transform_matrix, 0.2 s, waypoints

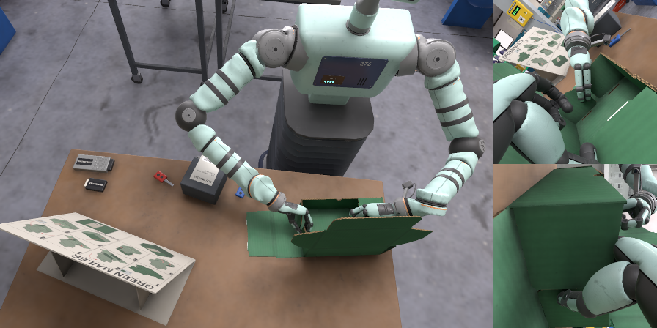R 489 -106 36, 64 31 -70, -7 94 34, 0, tips 13 33 104, 17 44 104, 4 47 105. L 466 52 100, 3 -30 -95, -7 95 -30, 27, tips 14 -11 90, 13 -65 92, 5 -37 62. Base. Camera 849 -314 1023, -52 2 -86, -3 100 4
right matrix: -0.762 -0.074 0.643 0.489 0.166 0.938 0.305 -0.106 -0.626 0.340 -0.702 0.036; gripper: 0.000; thumb: 0.013 0.033 0.104; index: 0.017 0.044 0.104; middle: 0.004 0.047 0.105
left matrix: -0.997 -0.074 0.026 0.466 -0.078 0.950 -0.302 0.052 -0.002 -0.303 -0.953 0.100; gripper: 0.027; thumb: 0.014 -0.011 0.090; index: 0.013 -0.065 0.092; middle: 0.005 -0.037 0.062
base: 0.000 0.000 0.000

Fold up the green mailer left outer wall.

right matrix: -0.757 -0.075 0.649 0.490 0.168 0.937 0.305 -0.106 -0.631 0.340 -0.697 0.033; thumb: 0.015 0.042 0.101; index: 0.017 0.038 0.102; middle: 0.004 0.041 0.102
left matrix: -0.997 -0.074 0.023 0.465 -0.078 0.949 -0.306 0.079 0.001 -0.306 -0.952 0.140; gripper: 0.028; index: 0.014 -0.066 0.092
